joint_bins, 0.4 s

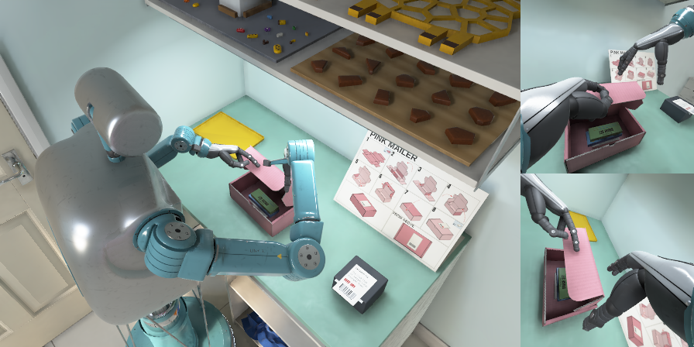R joints 67 30 -54 100 67 -77 10, 505 -68 1042, -8 5 -100, 65 76 -2, 96, tips 15 -12 123, 21 105 125, 4 106 125. L joints 8 20 -20 135 30 -66 55, 409 53 1003, 8 -76 -65, -100 -4 -7, 0, tips 33 -78 95, 28 -106 123, 6 -40 64. Torso joints 349. Base. Camera -48 -737 1962, 38 57 -73, 81 -58 -3

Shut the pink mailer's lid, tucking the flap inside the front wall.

129 106 133 84 137 118 177 255 128 128 128 128 128 128 128 128 128 114 126 127 132 117 138 128 0 128 128 128 129 124 125 128 128 128 128 128 128 128
